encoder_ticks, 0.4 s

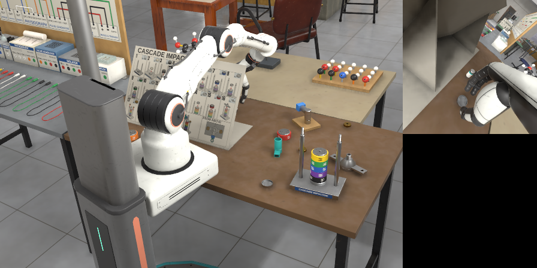R joints -13 68 49 13 87 -137, 699 281 67, -1 -1 -100, -35 94 -1, 44, tips 21 34 176, 34 99 178, 9 99 178, -14 57 94, -30 55 84. Torso joints 572. Base. Camera -750 -1041 1083, 58 63 -52, 70 -71 -7
1898,2818,2608,2192,3040,490,44,21,34,176,34,99,178,9,99,178,-14,57,94,-30,55,84,572,0,0,2048

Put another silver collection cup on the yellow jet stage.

1889,2833,2606,2213,3013,493,45,22,34,176,34,99,178,9,100,178,-14,57,94,-29,55,85,573,0,0,2048
